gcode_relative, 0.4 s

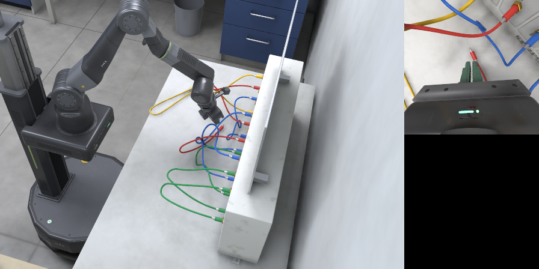R 613 155 866, 24 28 -93, 76 -65 0, 4. Base. Camera 805 -1040 2190, -13 64 -76, 96 27 6

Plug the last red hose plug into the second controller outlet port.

G91 G1 X15.2 Y10.7 Z-4.4 A0.0 B0.0 C0.0 S7.0
